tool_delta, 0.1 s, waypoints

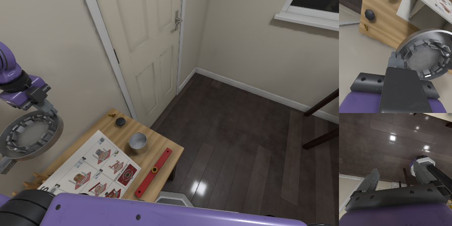R 705 370 260, -1 100 0, -15 0 -99, 94. L -417 383 282, 0 100 0, -27 0 -96, 2. Base. Head 6 54. Camera 722, 0 81 58, 100 0 0

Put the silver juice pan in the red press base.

R498499499500500500500 L499503498499500500498 B492500545 E499499
